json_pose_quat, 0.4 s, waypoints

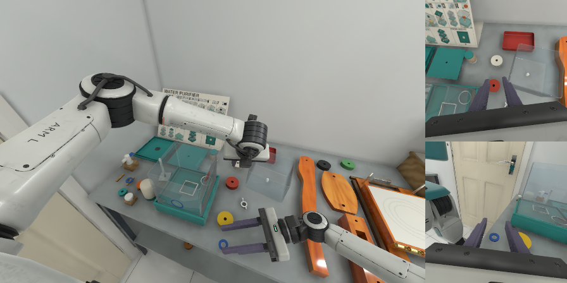R 340 55 55, -34 89 -31, 94 35 0, 51. L 577 72 153, 49 12 -86, 26 -97 1, 36. Base. Head 20 38. Camera 151 29 585, 74 27 -62, 34 -94 0
{"right": {"position": [0.340, 0.055, 0.055], "rotation": [0.485, -0.460, -0.665, -0.333], "gripper": 0.051}, "left": {"position": [0.577, 0.072, 0.153], "rotation": [0.030, -0.957, -0.125, -0.261], "gripper": 0.036}, "base": [0.000, 0.000, 0.000], "head": [0.349, 0.666]}

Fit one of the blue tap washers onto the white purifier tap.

{"right": {"position": [0.341, 0.056, 0.016], "rotation": [0.479, -0.465, -0.664, -0.337]}}
